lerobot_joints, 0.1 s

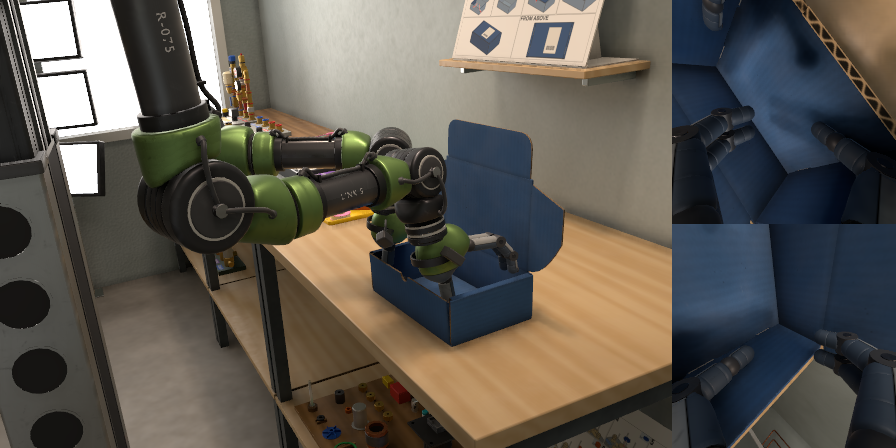R joints -21 -3 91 -10 -84 20, 535 -123 861, 74 -9 -66, 67 11 74, 63, tips 0 -41 139, 12 39 140, -12 39 140. L joints -25 4 83 -3 -95 -16, 491 14 832, 40 -34 -85, -64 56 -53, 59, tips 0 38 138, 12 -39 140, -12 -38 140. Torso joints 742. Base. Camera 42 -903 1301, 28 90 -33, 94 -32 -9
{"right_j1.pos": -20.5, "right_j2.pos": -3.0, "right_j3.pos": 91.4, "right_j4.pos": -10.2, "right_j5.pos": -83.6, "right_j6.pos": 20.2, "right_grip.pos": 50, "right_thumb_x.pos": 0.0, "right_thumb_y.pos": -40.8, "right_thumb_z.pos": 138.6, "right_index_x.pos": 11.5, "right_index_y.pos": 39.4, "right_index_z.pos": 140.1, "right_middle_x.pos": -11.5, "right_middle_y.pos": 39.5, "right_middle_z.pos": 140.0, "left_j1.pos": -24.7, "left_j2.pos": 3.9, "left_j3.pos": 83.3, "left_j4.pos": -2.6, "left_j5.pos": -94.8, "left_j6.pos": -16.5, "left_grip.pos": 47, "left_thumb_x.pos": 0.0, "left_thumb_y.pos": 37.9, "left_thumb_z.pos": 138.4, "left_index_x.pos": 11.5, "left_index_y.pos": -38.6, "left_index_z.pos": 140.1, "left_middle_x.pos": -11.5, "left_middle_y.pos": -38.4, "left_middle_z.pos": 140.1, "t1.pos": 742.2, "forward.pos": 0.0, "left.pos": 0.0, "turn_left.pos": 0.0}

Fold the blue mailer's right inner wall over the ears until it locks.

{"right_j1.pos": -19.9, "right_j2.pos": -2.8, "right_j3.pos": 90.9, "right_j4.pos": -11.1, "right_j5.pos": -83.9, "right_j6.pos": 19.9, "right_grip.pos": 48, "right_thumb_x.pos": 0.0, "right_thumb_y.pos": -38.8, "right_thumb_z.pos": 138.8, "right_index_x.pos": 11.5, "right_index_y.pos": 38.7, "right_index_z.pos": 139.6, "right_middle_x.pos": -11.5, "right_middle_y.pos": 38.8, "right_middle_z.pos": 139.4, "left_j1.pos": -24.0, "left_j2.pos": 3.0, "left_j3.pos": 82.1, "left_j4.pos": -2.9, "left_j5.pos": -92.4, "left_j6.pos": -17.6, "left_grip.pos": 68, "left_thumb_x.pos": 0.0, "left_thumb_y.pos": 69.9, "left_thumb_z.pos": 136.4, "left_index_x.pos": 11.5, "left_index_y.pos": -38.9, "left_index_z.pos": 140.2, "left_middle_x.pos": -11.5, "left_middle_y.pos": -38.5, "left_middle_z.pos": 140.1, "t1.pos": 741.1, "forward.pos": 0.0, "left.pos": 0.1, "turn_left.pos": 0.0}
